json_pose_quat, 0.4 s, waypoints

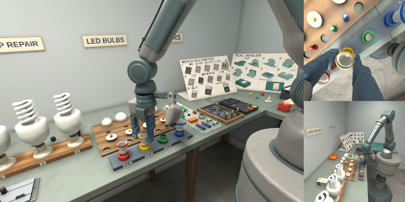R 365 308 60, -2 -1 -100, -82 -58 2, 43. Base. Camera -42 502 385, 82 -43 -37, -48 -87 -6
{"arm": {"position": [0.365, 0.308, 0.060], "rotation": [0.008, 0.888, -0.459, -0.007], "gripper": 0.043}, "base": [0.000, 0.000, 0.000]}

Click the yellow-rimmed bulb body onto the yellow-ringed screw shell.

{"arm": {"position": [0.365, 0.307, 0.060], "rotation": [0.010, 0.888, -0.460, -0.008], "gripper": 0.058}}
